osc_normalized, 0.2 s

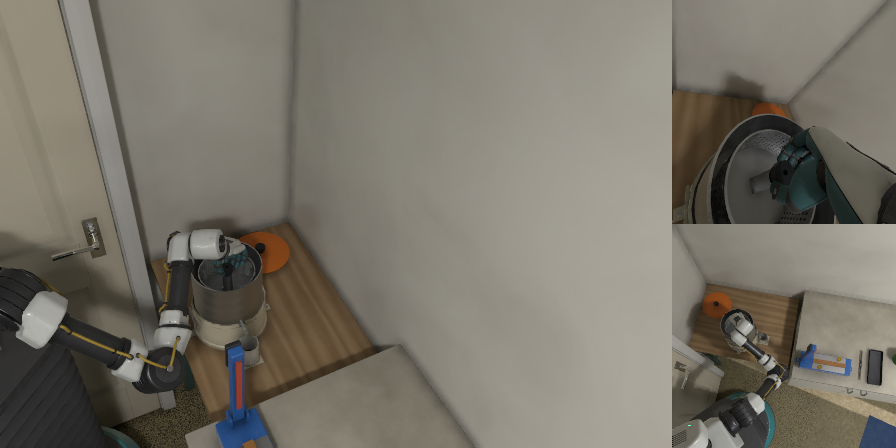R 477 -399 239, 1 0 -100, 100 2 1, 27, tips 15 26 124, 21 67 125, 4 69 125, -12 64 122, -28 66 109. Base. Camera -490 -912 1390, 73 16 -67, 28 -96 8

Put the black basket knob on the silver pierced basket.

[0.005, 0.004, 0.000, 0.004, -0.001, -0.225, 0.75, 0.000, 0.000, 0.000, -0.003, 0.006, 0.005, 0.000, 0.000, 0.000, 0.000, 0.000, 0.000, 0.000, 0.000, 0.000, 0.000, 0.000, 0.000]
